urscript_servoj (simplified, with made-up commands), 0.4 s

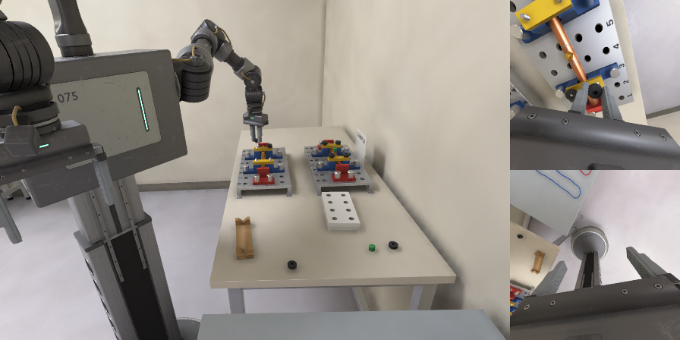R joints 119 27 -81 138 -84 33 -155, 351 -159 390, 0 0 -100, 0 -100 0, 110. L joints 67 140 -121 95 -42 14 144, -140 696 142, 0 0 -100, -99 -15 0, 25. Torso joints 856. Camera 801 -205 611, -66 61 -43, 70 71 -6
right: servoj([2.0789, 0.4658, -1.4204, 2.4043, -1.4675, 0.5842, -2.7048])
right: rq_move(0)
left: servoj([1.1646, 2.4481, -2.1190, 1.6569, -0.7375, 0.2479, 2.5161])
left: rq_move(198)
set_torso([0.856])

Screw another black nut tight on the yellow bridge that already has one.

right: servoj([2.0796, 0.4648, -1.4201, 2.4055, -1.4674, 0.5844, -2.7027])
left: servoj([1.2030, 2.4355, -2.1572, 1.6162, -0.7310, 0.2430, 2.5195])
left: rq_move(255)
